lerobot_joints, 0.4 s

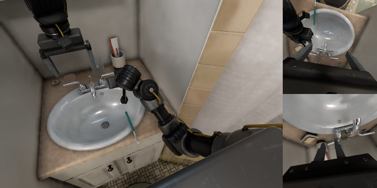R joints 27 -1 -19 111 -23 -92 41, 617 -97 133, 71 11 -70, -8 99 8, 30. L joints 120 1 -105 75 -84 32 162, 552 41 311, 0 0 -100, 0 100 0, 110. Torso joints 725. Head -22 50. Camera 122 -29 616, 60 -24 -77, -37 -93 0
{"right_j1.pos": 26.9, "right_j2.pos": -0.8, "right_j3.pos": -19.3, "right_j4.pos": 110.8, "right_j5.pos": -23.3, "right_j6.pos": -91.6, "right_j7.pos": 41.3, "right_grip.pos": 27, "left_j1.pos": 119.5, "left_j2.pos": 0.9, "left_j3.pos": -105.4, "left_j4.pos": 75.3, "left_j5.pos": -83.7, "left_j6.pos": 32.3, "left_j7.pos": 162.1, "left_grip.pos": 100, "t1.pos": 724.8, "pan.pos": -22.0, "tilt.pos": 50.0}

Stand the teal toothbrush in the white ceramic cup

{"right_j1.pos": 18.1, "right_j2.pos": 5.0, "right_j3.pos": -28.3, "right_j4.pos": 126.6, "right_j5.pos": -25.2, "right_j6.pos": -99.9, "right_j7.pos": 52.9, "right_grip.pos": 27, "left_j1.pos": 119.6, "left_j2.pos": 0.9, "left_j3.pos": -105.4, "left_j4.pos": 75.3, "left_j5.pos": -83.8, "left_j6.pos": 32.3, "left_j7.pos": 162.1, "left_grip.pos": 100, "t1.pos": 724.4, "pan.pos": -22.0, "tilt.pos": 50.0}
